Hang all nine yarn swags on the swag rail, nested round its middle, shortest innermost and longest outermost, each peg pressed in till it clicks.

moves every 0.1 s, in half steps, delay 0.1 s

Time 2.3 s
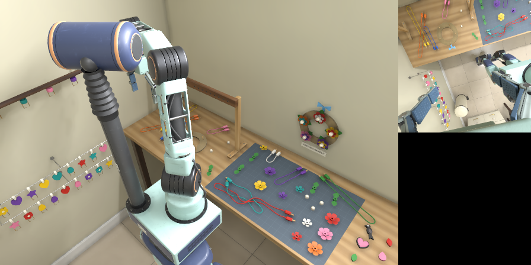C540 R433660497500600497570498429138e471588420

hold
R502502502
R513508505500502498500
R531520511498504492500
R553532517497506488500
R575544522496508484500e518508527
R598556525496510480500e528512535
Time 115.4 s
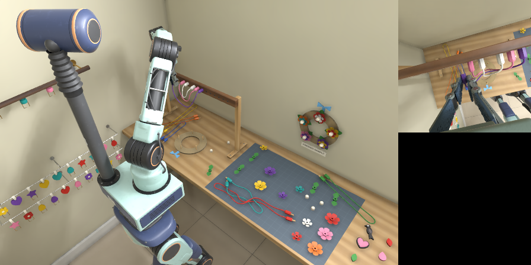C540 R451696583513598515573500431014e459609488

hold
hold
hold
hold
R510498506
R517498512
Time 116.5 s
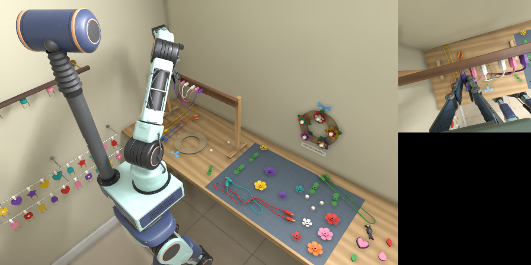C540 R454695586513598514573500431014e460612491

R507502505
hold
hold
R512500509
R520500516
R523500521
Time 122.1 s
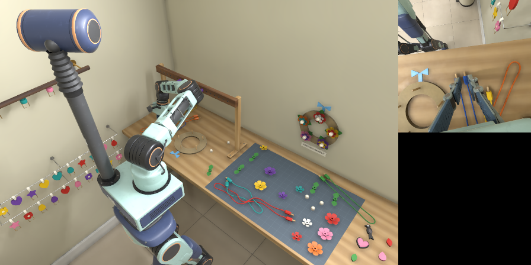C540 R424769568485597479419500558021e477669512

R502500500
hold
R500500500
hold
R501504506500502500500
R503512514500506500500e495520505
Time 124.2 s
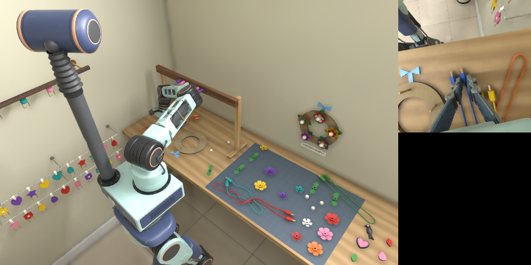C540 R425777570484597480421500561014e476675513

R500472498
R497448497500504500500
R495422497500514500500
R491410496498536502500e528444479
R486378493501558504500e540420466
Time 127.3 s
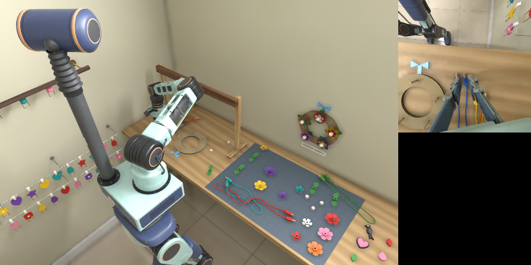C540 R423769566494599487408500540021e478665512

hold
R506508515500506500500
R509518529500510500500
R507522521
R502518508
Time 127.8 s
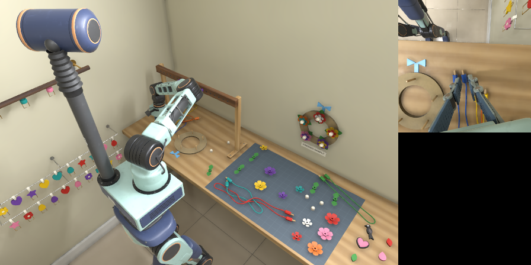C540 R424772569493599487410500544021e476668513

R500518500
R500520500
R500520502
R500518502502500500479e502514500
R503516497
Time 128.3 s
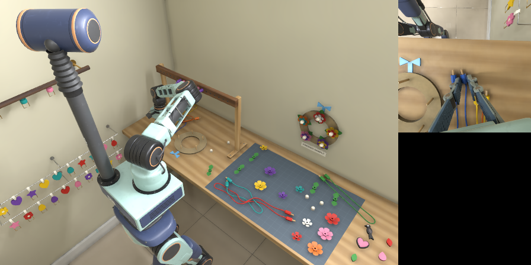C540 R424777570494599488410500544021e475671513

R503506497500500500500
hold
hold
hold
R498506500
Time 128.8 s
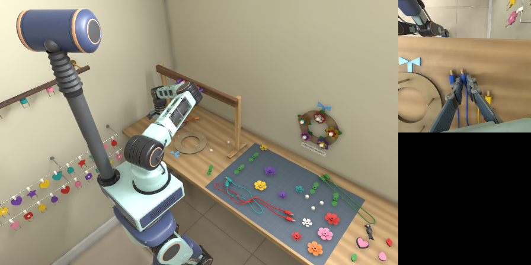C540 R425777569494599488410500544014e476671513

hold
hold
R498490500
R498470500
R500448498500506500500
R502434498500514500500
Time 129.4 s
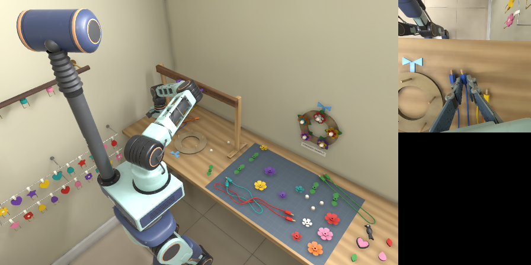C540 R424771569494599488411500546014e477667512

R501412496498538500500e518444481
R503396493498562500500e526432471
R502392491498572500500e525426466
R502398491498574500500
R502400491498576500500
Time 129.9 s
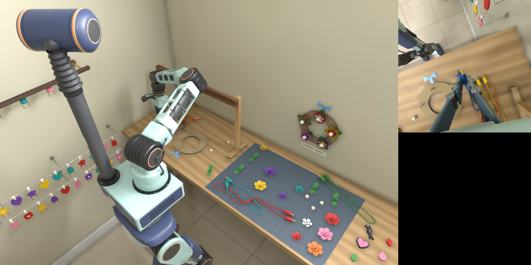C540 R425745568488599493447500585014e482648505

R502398491498576502500
R502400491498576502500
R505400493498576500500e494422454
R502398491498576500500e487424452
R502398491498576500500e479424452
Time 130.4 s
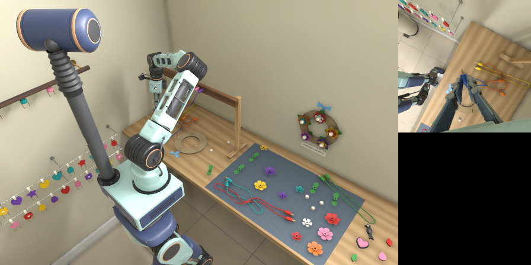C540 R426717565486599503516499599014e482625492

R502402491498574500500e470426451
R500402492498576500500e462428451
R494404491498578500500e454434451
R488406491498576500500e449440454
R479416490500572500500e444448461
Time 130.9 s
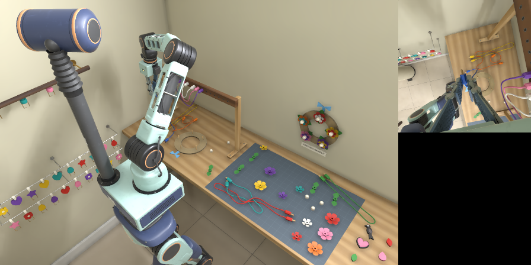C540 R425691563491599511577500564014e471607478

R469426491500570500500e442456470
R457446491498568500500e443468484
R454464498498570500500e444480496
R479490515500572500500e458494512
R513512532500572500500
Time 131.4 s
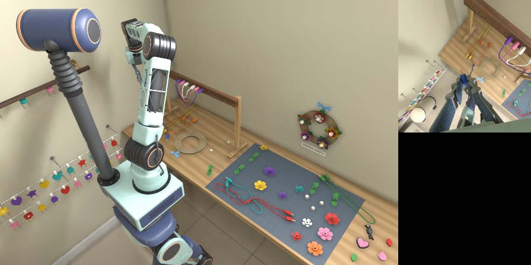C540 R416678562500599514600499503014e456599475

R545528543500568502500
R560536548500562502500
R566538547500558500500
R568538546500554500500
R562534545502544500500
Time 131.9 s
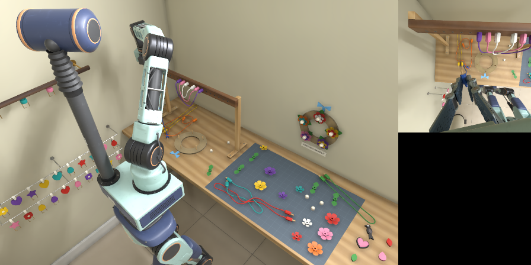C540 R431687575507599511585500448014e456605485

R557530544502536500500
R551526544502526500500e512534534
R546524541502516500500e514536534
R539520534e510528526
R526512525e506520519
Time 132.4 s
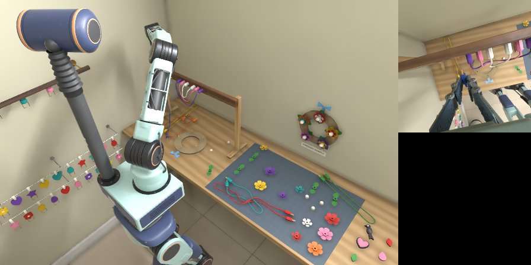C540 R444694586509599510572500431014e458614494

R513506513
hold
R500500500
hold
hold
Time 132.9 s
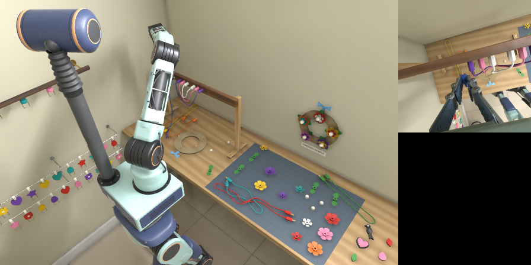C540 R446695588509599510573500431014e459616495

hold
hold
hold
hold
hold
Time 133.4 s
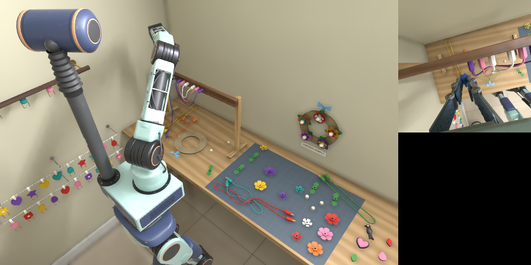C540 R446695588509599510573500431014e459616495

hold
R503498503
R505498505
R508500508
R510500510
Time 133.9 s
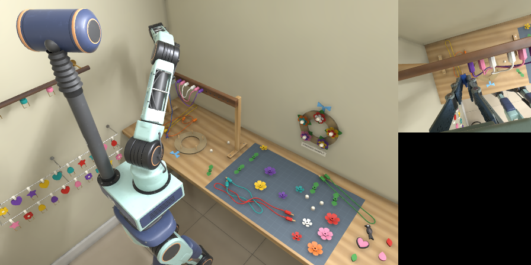C540 R447695589509599510573500431014e459616496

R511500512
R510500510
R510500510
R510500510
R510498508
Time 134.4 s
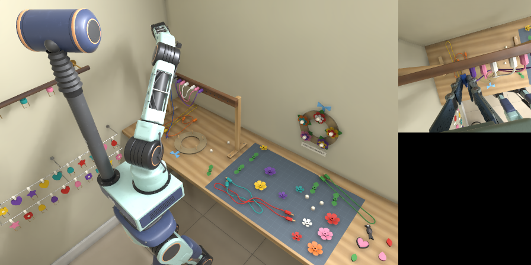C540 R449695591509599510573500431014e459619498

hold
R504496501502502498500
hold
hold
R512498508
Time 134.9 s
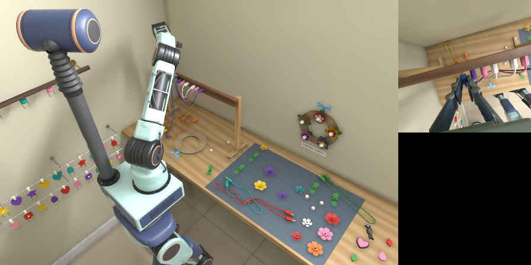C540 R450695592509599510572500431014e459619498

R518500516
R523500519
R523500521
R520500516
hold
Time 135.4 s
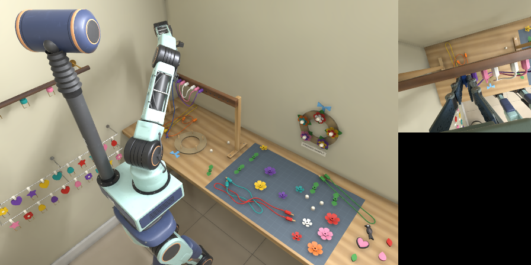C540 R451695593508599508572500431014e459623501

hold
R510500506
R502500498503500497510
R499500496503500497503
R499496496
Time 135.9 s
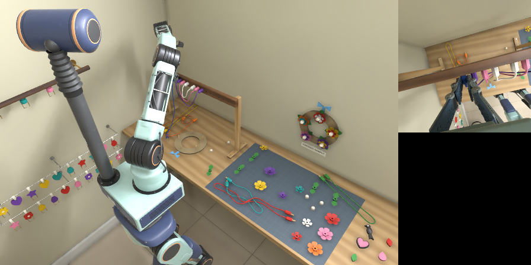C540 R451695593509599510572500431018e459621499

R497484495
R491470488500500500505
R472462469
R454470453
R436500443502500498500e490452455
